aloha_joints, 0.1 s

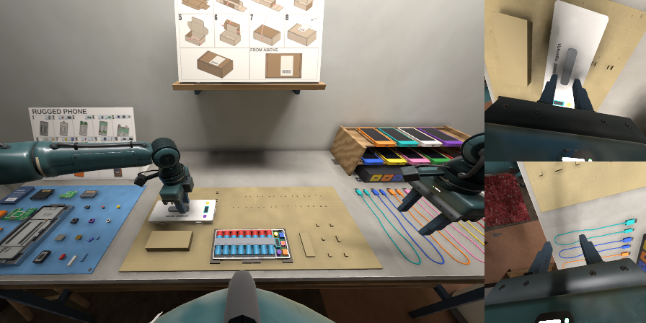R joints 108 91 -104 117 -88 94 -64, 343 -425 140, 0 0 -100, 100 1 0, 53. L joints 95 44 -108 105 90 -75 -30, 447 191 56, 0 0 -100, 100 0 0, 31. Torso joints 404. Base. Head 0 38. Camera 116 0 494, 79 0 -61, 0 -100 0
[1.657, 0.776, -1.888, 1.830, 1.567, -1.302, -0.524, 0.28, 1.883, 1.584, -1.815, 2.042, -1.544, 1.635, -1.123, 0.48, 0.404, 0.000, 0.000, 0.000, -0.001, 0.661]

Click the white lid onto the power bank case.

[1.629, 0.772, -1.897, 1.819, 1.543, -1.280, -0.525, 0.28, 1.882, 1.584, -1.815, 2.043, -1.545, 1.635, -1.123, 0.48, 0.404, 0.000, 0.000, 0.000, 0.001, 0.660]
